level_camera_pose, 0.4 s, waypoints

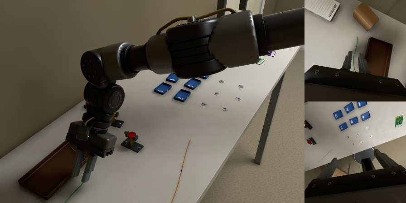R 229 345 914, 0 100 0, 67 0 74, 110. L -176 621 550, -30 86 -41, -88 -9 47, 20. Camera 661, 0 59 81, 100 0 0
R557586478500600500567500574110 L456655387470586459412491547020

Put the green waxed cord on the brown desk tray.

L456661388
